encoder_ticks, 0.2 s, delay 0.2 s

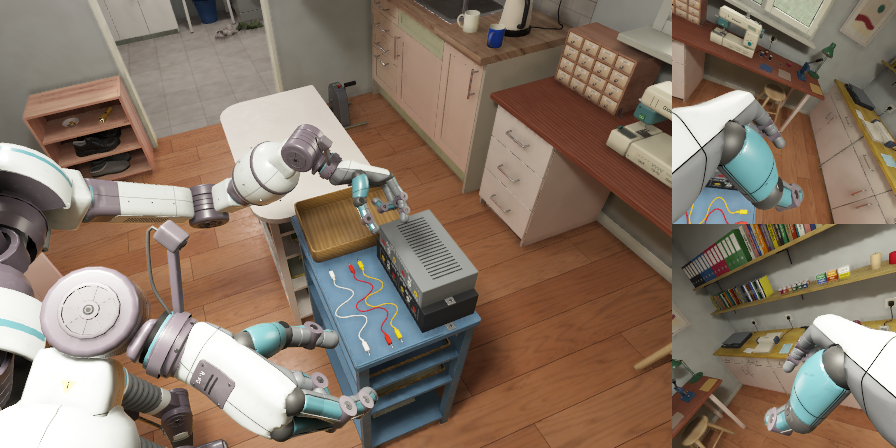R joints 69 86 -22 140 52 -104 133, 509 -457 666, 80 9 -59, 15 -99 5, 40, tips 22 14 153, 22 94 154, 8 54 93. L joints 56 20 -30 105 44 -74 79, 760 -51 423, 6 -83 -55, -97 -18 16, 40, tips 22 -14 153, 22 -94 154, 8 -55 93. Torso joints 555. Base. Camera 455 -670 1113, 20 68 -71, 93 -35 -7
2838,3027,1802,3640,2638,860,3559,40,22,14,153,22,94,154,8,54,93,2689,2270,1709,3239,2551,1206,2952,40,22,-14,153,22,-94,154,8,-55,93,555,0,0,2048

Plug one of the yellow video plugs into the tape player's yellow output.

2854,2879,1723,3653,2550,808,3541,19,22,31,153,23,83,154,8,54,93,2589,2281,1687,3235,2518,1317,2897,20,21,-30,153,23,-83,154,8,-54,93,555,0,0,2048
